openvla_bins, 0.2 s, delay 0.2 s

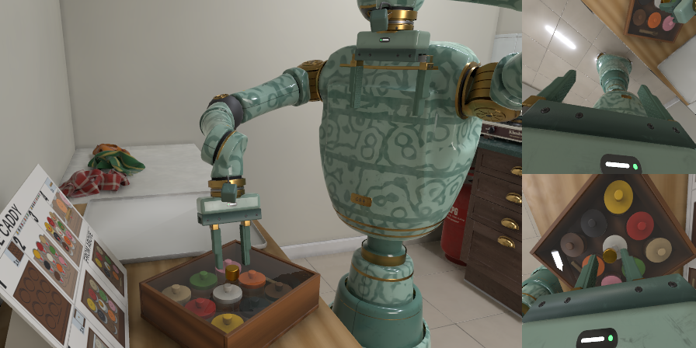R -53 160 761, 7 100 4, -94 7 -33, 40. L 217 -121 713, -2 96 28, -70 -22 68, 110. Base. Camera 1296, 2 -96 -27

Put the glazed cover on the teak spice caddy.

142 104 134 128 128 128 163 128 128 128 128 128 128 255 128 128 128
